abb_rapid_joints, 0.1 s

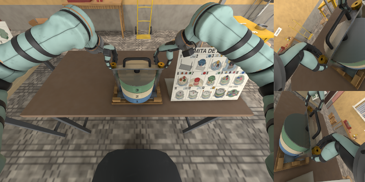R joints 79 59 -40 108 110 -92 42, 527 -114 233, -1 0 -100, 66 75 -1, 34, tips 13 16 105, 18 63 105, 4 62 105. L joints 85 59 -48 116 99 -103 87, 527 112 233, -1 -1 -100, -95 31 1, 34, tips 13 -16 105, 18 -63 106, 4 -62 106. Torso joints 181. Base. Head 0 43. Camera 182 0 506, 57 0 -82, 0 -100 0
T_ROB_R: MoveAbsJ [79.1,58.9,-40.2,108.3,109.8,-91.9,42.4], vmax, fine, tool0;
T_ROB_R: g_MoveTo 33.8;
T_ROB_R: Set_thumb [12.8,16.2,104.5];
T_ROB_R: Set_index [18.0,63.0,105.0];
T_ROB_R: Set_middle [3.6,62.1,104.8];
T_ROB_L: MoveAbsJ [85.3,59.0,-48.0,115.5,99.1,-103.1,86.7], vmax, fine, tool0;
T_ROB_L: g_MoveTo 34.1;
T_ROB_L: Set_thumb [12.7,-16.1,104.6];
T_ROB_L: Set_index [17.6,-63.2,105.9];
T_ROB_L: Set_middle [3.9,-62.5,105.6];
Set_torso [180.6];
Set_base [0.0,0.0,0.0];
Set_head [0.0,43.0];

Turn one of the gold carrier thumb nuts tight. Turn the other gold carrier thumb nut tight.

T_ROB_R: MoveAbsJ [77.9,55.4,-37.1,99.7,123.4,-95.5,16.2], vmax, fine, tool0;
T_ROB_R: g_MoveTo 34.1;
T_ROB_R: Set_thumb [12.9,16.5,104.4];
T_ROB_R: Set_index [18.0,63.3,105.0];
T_ROB_R: Set_middle [3.6,61.7,104.8];
T_ROB_L: MoveAbsJ [93.9,57.9,-58.1,116.0,101.3,-113.3,114.4], vmax, fine, tool0;
T_ROB_L: g_MoveTo 34.4;
T_ROB_L: Set_thumb [12.8,-16.5,104.6];
T_ROB_L: Set_index [17.3,-63.6,105.9];
T_ROB_L: Set_middle [3.9,-62.2,105.6];
Set_base [-0.2,0.1,0.0];
